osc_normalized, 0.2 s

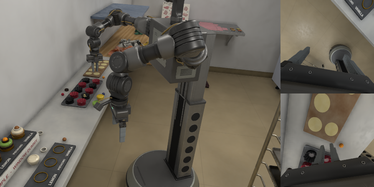R 422 -489 916, 0 1 -100, -99 -17 0, 18. L 474 441 1045, 0 0 -100, 0 -100 0, 110. Base. Camera 673 1217 1644, -30 -83 -47, -95 31 6

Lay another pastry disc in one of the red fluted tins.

[-0.063, -0.175, -0.030, 0.000, 0.000, 0.000, 0.68, 0.000, 0.000, 0.000, 0.000, 0.000, 0.000, -1.00, 0.000, 0.000, 0.000]
